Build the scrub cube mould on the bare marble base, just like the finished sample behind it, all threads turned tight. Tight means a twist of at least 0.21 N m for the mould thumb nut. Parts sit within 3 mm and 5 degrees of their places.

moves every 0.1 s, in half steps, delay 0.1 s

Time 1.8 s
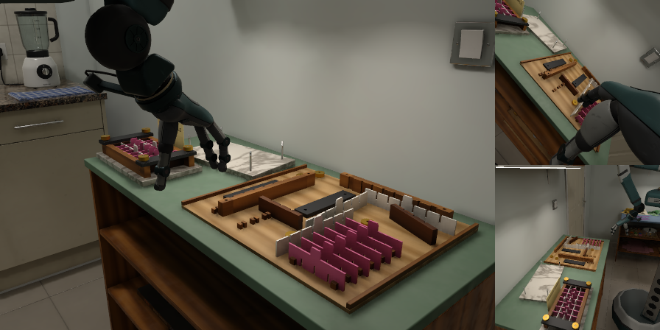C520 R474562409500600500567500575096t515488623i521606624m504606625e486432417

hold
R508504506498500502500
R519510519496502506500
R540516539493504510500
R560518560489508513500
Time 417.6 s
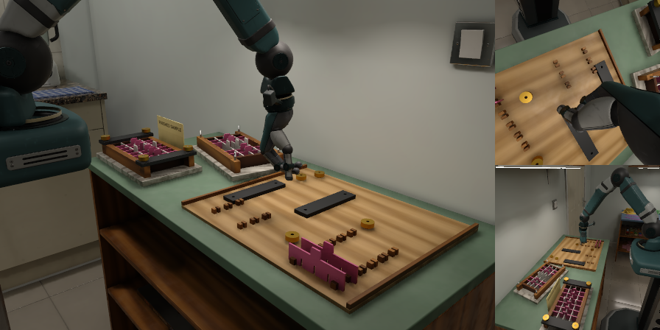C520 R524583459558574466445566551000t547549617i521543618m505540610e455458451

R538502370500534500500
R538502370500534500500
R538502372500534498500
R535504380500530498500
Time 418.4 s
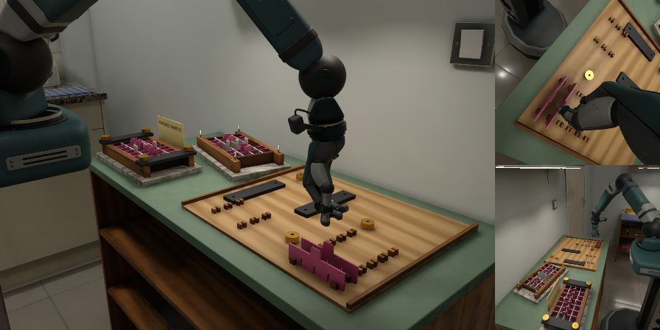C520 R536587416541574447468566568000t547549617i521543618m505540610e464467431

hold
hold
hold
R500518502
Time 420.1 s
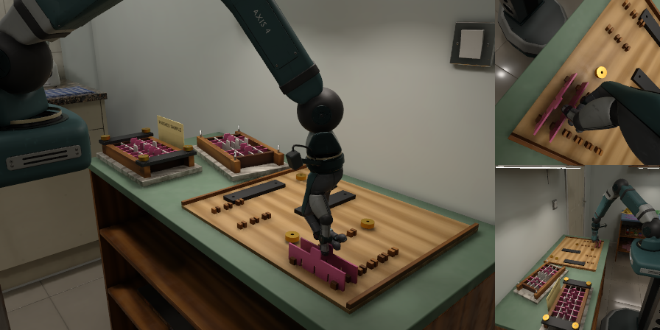C520 R536599416541574447469566568000t540556615i521543618m505540610e469473431

Rt493506498
Rt493506498i499498500
Rt493506499i499497500
hold
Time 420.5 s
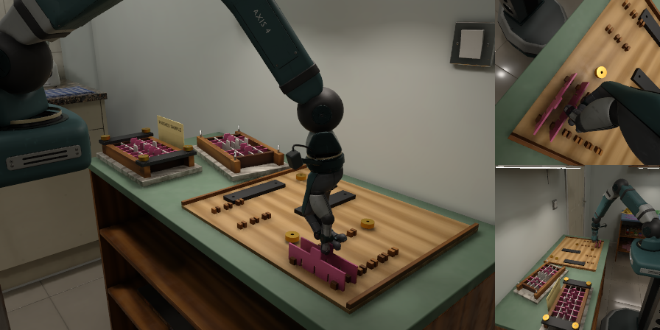C520 R536599416541574447469566568000t537557615i520544618m505540610e469473431

Rt493505500
hold
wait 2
R500490498
R500478500
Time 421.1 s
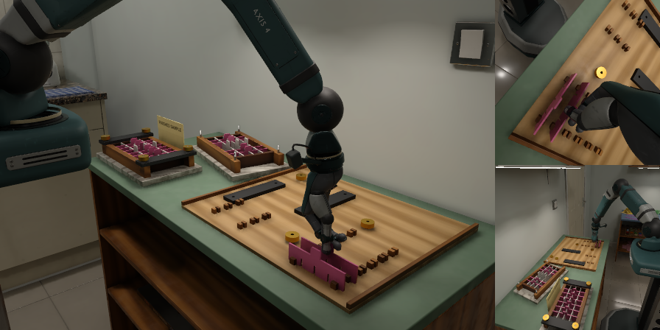C520 R535598416541574447469566568000t536557617i520544619m505540610e469473431

R500466500
R500460500
R500460500
R500464500
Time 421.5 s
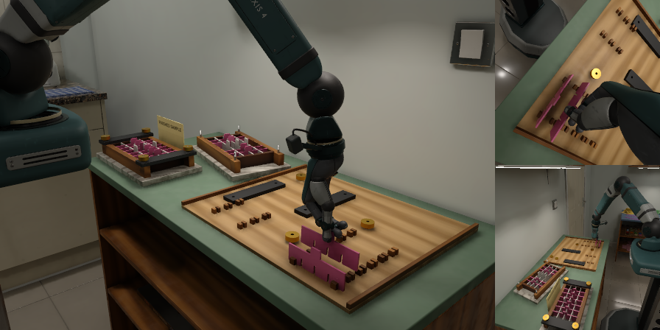C520 R536591416541574447469566568000t536558617i520545620m505540610e466468431

R500478500
hold
hold
hold
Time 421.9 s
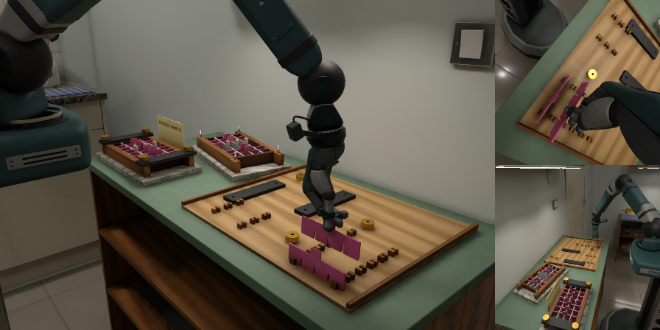C520 R536588416541574447469566568000t536558617i520545620m505540610e464467431

R498480504
R495458512500504502500
R487444541504514502500
R479448573506524504500
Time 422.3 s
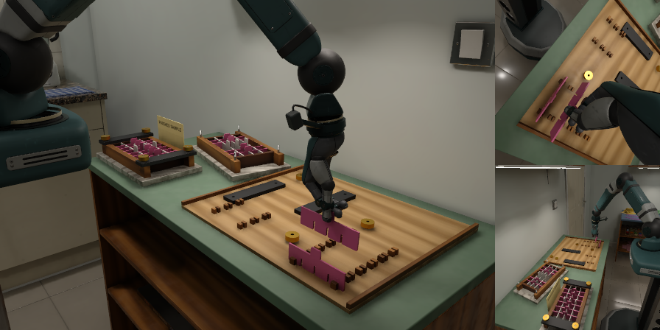C520 R534581419538575446471565570000t536558617i520545620m505540610e461462433

R472466602506534504500
R467486620508540506500
R464498630508542506500
R464502630505542508500
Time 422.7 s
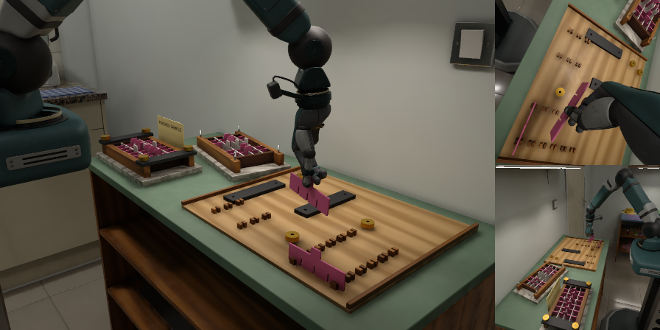C520 R527576442521579442489561579000t536558617i520545620m505540610e457459443

R464502630504542508500
R462500632504544508500
R462500632502544506500
R462500630502542506500
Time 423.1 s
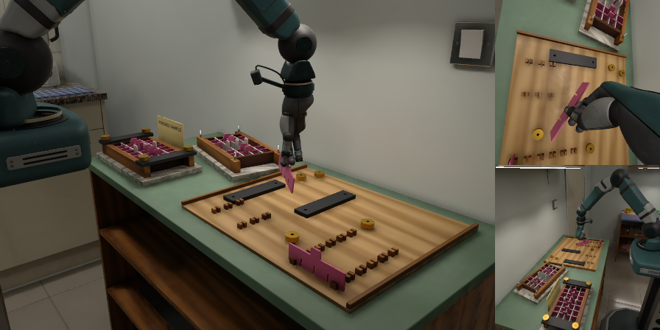C520 R518576469498581441510559580000t536558617i520545620m505540610e456460455

R464502630500542506500
R464502628500544506500
R464502628498544506500
R462502628498544506500
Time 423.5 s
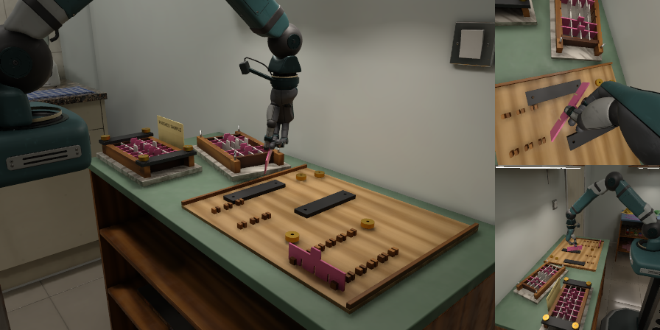C520 R511576493479580444529560575000t536558617i520545620m505540610e455463465

R462502628496544504500
R462502626496542504500
R462502626494542504500
R462502624494542502500
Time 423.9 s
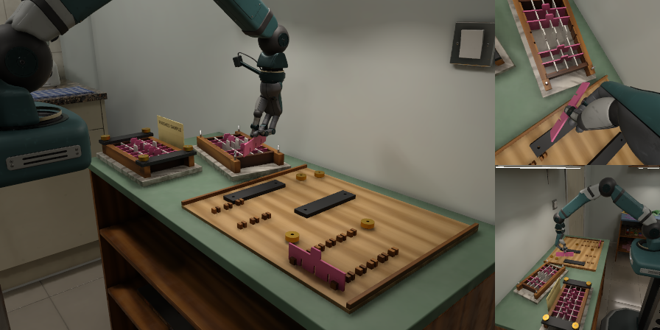C520 R501576523458577452550564559000t536558617i520545620m505540610e453472481

R462502624494544502500
R462502624494544500500
R462502626492544500500
R462502622492542500500
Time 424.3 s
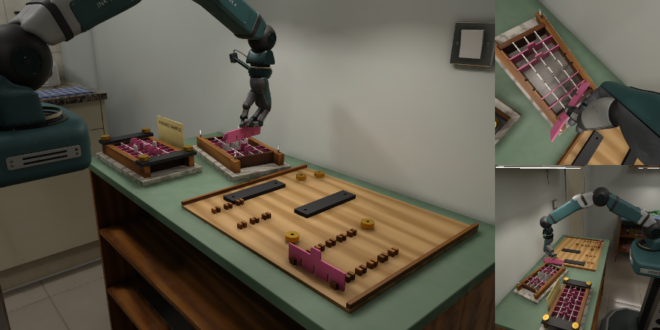C520 R493577550444574464564567537000t536558617i520545620m505540610e450484494

R465514612492538500500
R470526592494532498500
R482538557496522498500
R494538526
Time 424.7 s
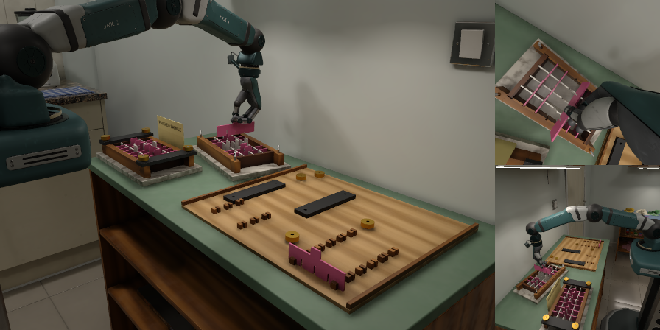C520 R486581570437573473571568518000t536558617i520545620m505540610e448503504

R500526506
hold
hold
hold
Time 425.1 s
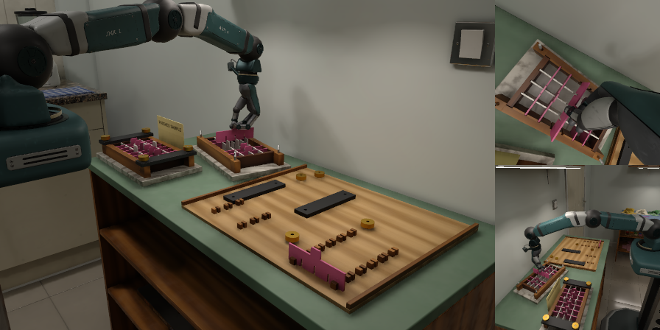C520 R486585570437573474571568518000t536558617i520545620m505540610e448506505

hold
R502504500
R502510500
R500512500
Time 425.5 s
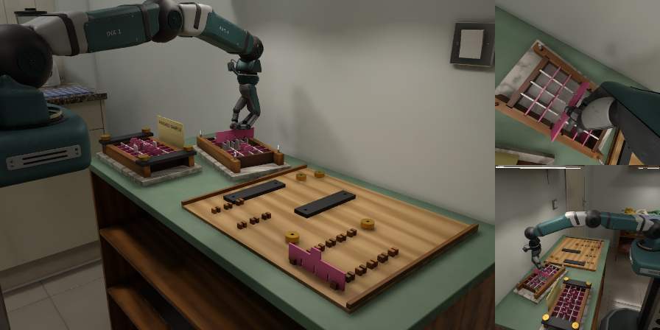C520 R486586570437573474571568518000t536558617i520545620m505540610e448507505

R500512502
R500512502
R500512500
R500512500
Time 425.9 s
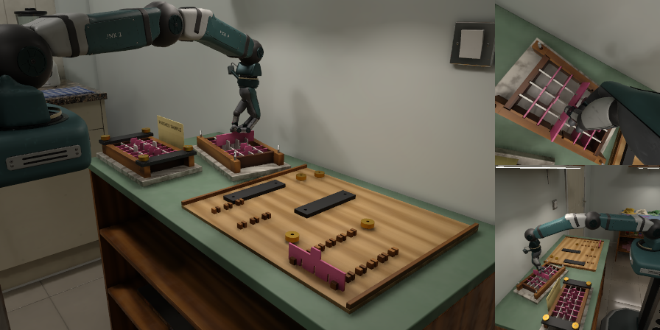C520 R486588571437573474571568518000t536558617i520545620m505540610e449509505

R500510500
R500510500
R500510500
R500512500
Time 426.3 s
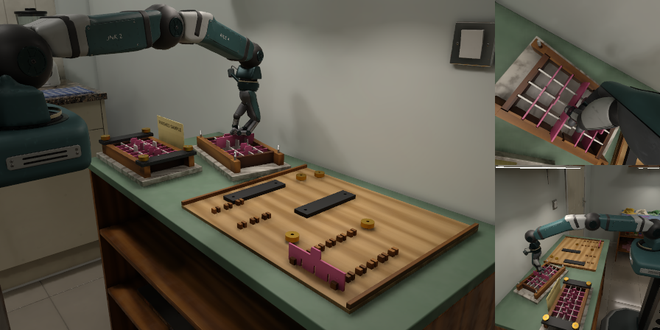C520 R486590571437573474571568518000t536558617i520545620m505540610e449511506

R500512502
R500510502
R500510500
hold
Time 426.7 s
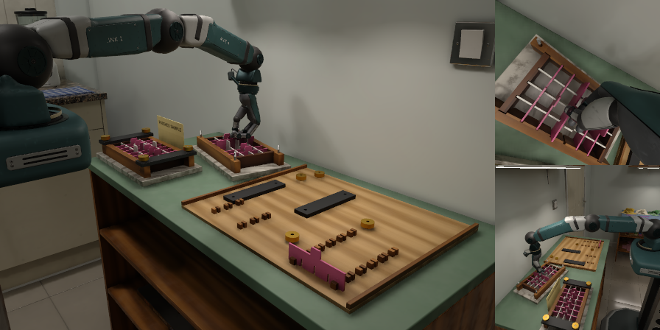C520 R486593571437573474571568518000t536558617i520544619m505540610e449513506

hold
hold
Rt499491502
Rt499492502
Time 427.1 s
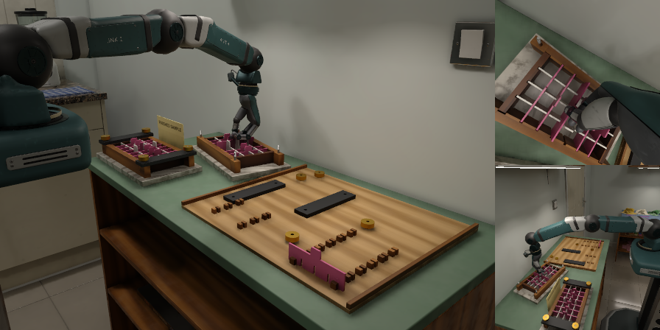C520 R486593571437573474571568518000t536557617i520544619m505540610e449513506

Rt499491502
Rt500488504
Rt500484505i500499499
Rt501488504i500498499
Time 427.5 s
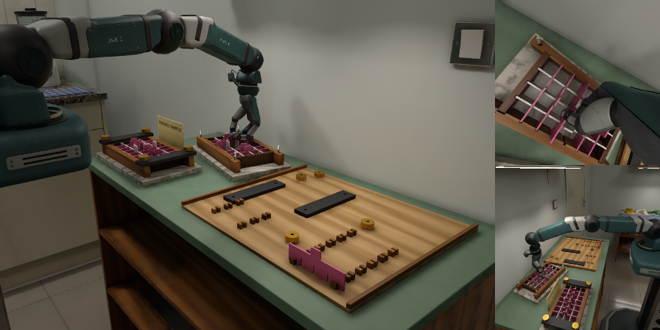C520 R486593571437573474571568518000t538544620i520541618m505540610e449513506

Rt501496502
Rt501506499
Rt501510498
Rt501509497
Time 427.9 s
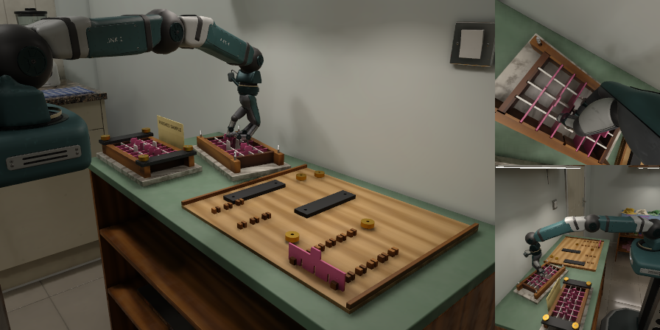C520 R486593571437573474571568518000t539544621i520539617m505540610e449513506

hold
hold
R500484498t505501499
R502466492500502500500
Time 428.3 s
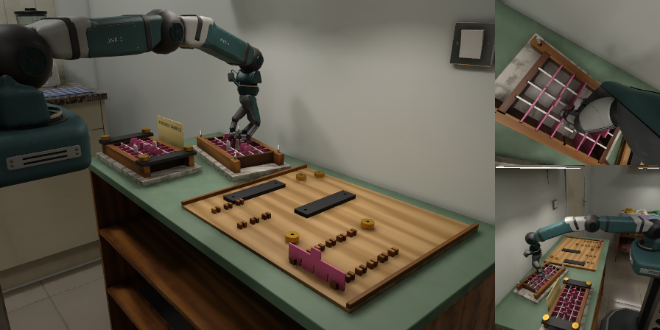C520 R486593571437573474571568518000t539549619i520539617m505540610e449513506

R508454468500506500500t504500499
R514456439500514500500t504500499
R522470403500522500500t503500499
R526488377498530500500
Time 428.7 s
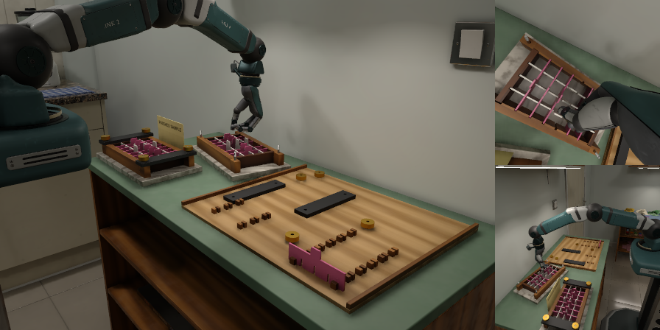C520 R489584559435574480573567511000t546549618i520539617m505540610e450492499

R528498363498532500500
R526500363498532500500
R526500365498532500500
R526500365498532500500
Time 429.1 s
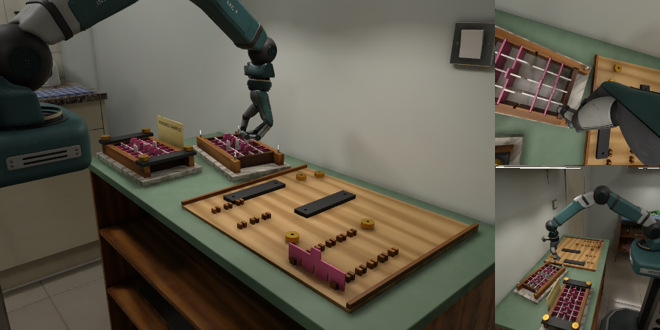C520 R494584532433574495574567493000t547549618i520539617m505540610e453475484

R528500365498532500500
R526500367498532502500
R526500367498532502500
R526500365500530500500
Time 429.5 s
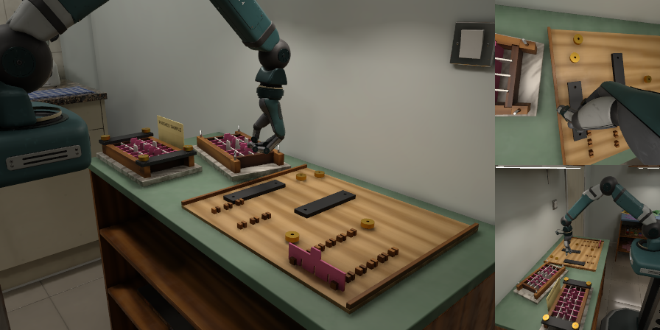C520 R500584504433574511570567475000t547549618i520539617m505540610e456467469

R526500365500530500500
R526500367500532502500
R526502369500532502500
R526502369500532500500
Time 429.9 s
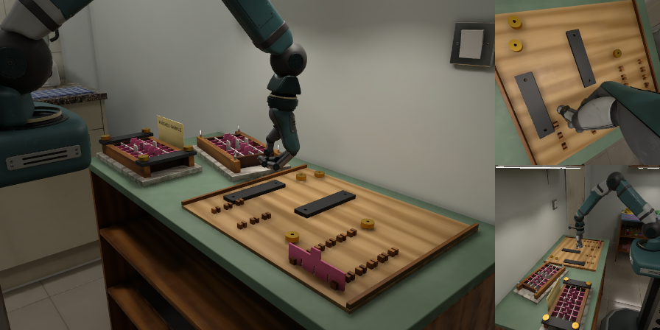C520 R506584476437573526562567460000t547549618i520539617m505540610e459463454

R526500367500532500500
R526500367500532502500
R528500369500532502500
R528502369500532500500
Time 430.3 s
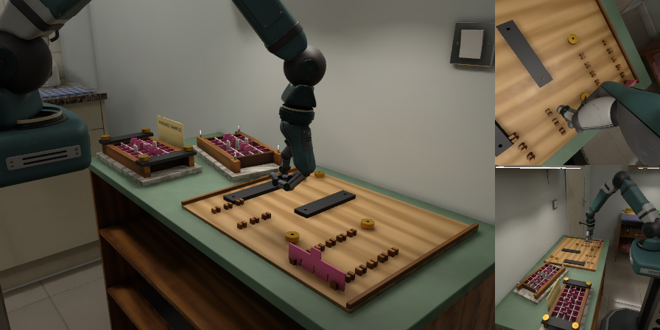C520 R511584451443573538552568448000t547549618i520539617m505540610e461462442

R528502369500532500500
R528502371500530500500
R526504377500528500500
R523508393500526500500
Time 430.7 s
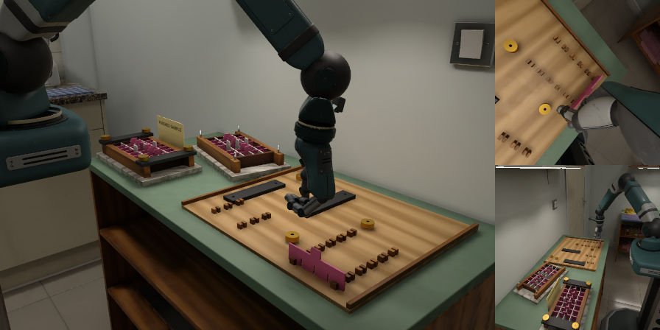C520 R517584421455573551537568437000t547549618i520539617m505540610e463466424

R516520431500518500500
R510532467500508500500
R504526492500502500500
hold
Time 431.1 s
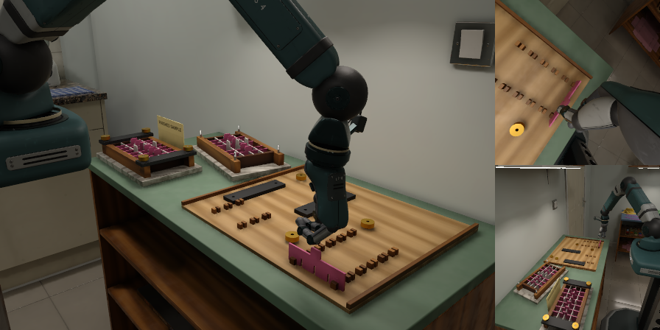C520 R520588411459573555532568434000t547549618i520539617m505540610e465470418

R500500502
hold
R502504500
R502518500
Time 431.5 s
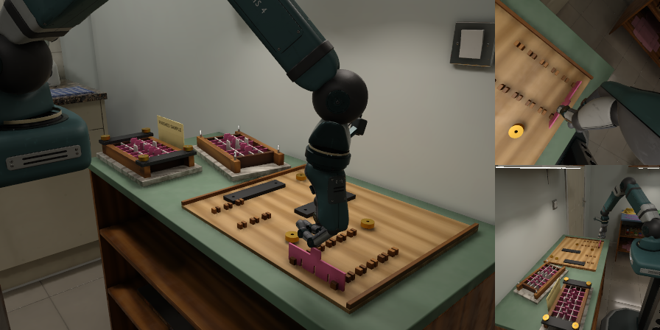C520 R520589411459573555532568434000t547549618i520539617m505540610e466471418

R502534500500502500500
R504542500
R502540502
R504528502
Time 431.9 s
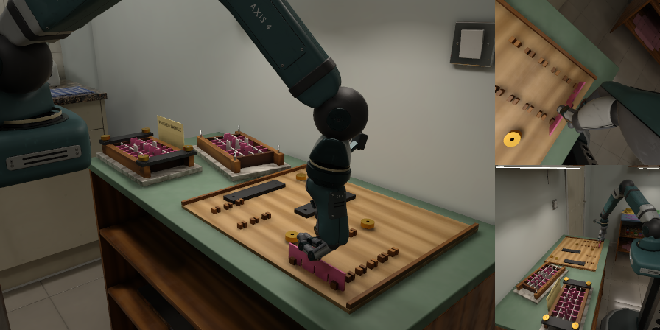C520 R520597411459573555531568433000t547549618i520539617m505540610e469476417

R504518502
R502510502
hold
hold
